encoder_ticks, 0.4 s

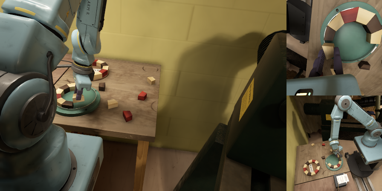R joints 12 46 18 127 -3 18 56, 431 57 73, -13 22 -97, 87 50 0, 24. Torso joints 480. Camera -157 -213 513, 81 4 -58, 11 -99 8
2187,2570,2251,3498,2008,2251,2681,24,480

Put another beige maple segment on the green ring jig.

2186,2575,2249,3499,2011,2243,2683,0,480
